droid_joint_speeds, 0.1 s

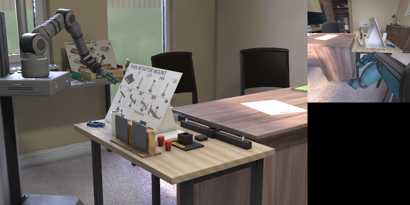R joints -65 56 8 91 109 -69 23, 366 373 116, 65 28 -71, 39 -92 0, 45, tips 13 11 104, 20 68 106, 5 68 105. Torso joints 587. Base. Camera 901 -1947 514, -13 97 -22, 99 13 -2

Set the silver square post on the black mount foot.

[0.00, 0.00, 0.00, 0.00, 0.00, 0.00, 0.00, 0.45, 0.000, 0.000, 0.000, 0.000, 0.000, 0.000, 0.000, 0.000, 0.000, 0.000, 0.010, 0.014, -0.15]
